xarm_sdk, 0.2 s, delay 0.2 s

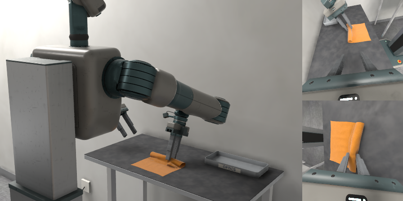R 567 -35 28, -38 2 -93, 92 -7 -38, 29. L 578 232 98, -5 -71 -71, -100 7 0, 60. Base. Camera -787 -948 677, 78 59 -22, 61 -80 0
right.set_servo_cartesian([567.2, -35.4, 27.6, -157.9, 0.3, 85.7])
right.set_gripper_position(190)
left.set_servo_cartesian([578.5, 232.4, 97.8, 180.0, -45.1, -94.2])
left.set_gripper_position(401)
base.move(0.0, 0.0, 0.0)

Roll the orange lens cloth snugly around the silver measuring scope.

right.set_servo_cartesian([558.6, -35.1, 34.5, -190.5, 0.5, 85.4])
right.set_gripper_position(138)
left.set_servo_cartesian([578.2, 232.4, 98.4, 179.9, -45.1, -94.2])
base.move(0.1, 0.1, 0.0)
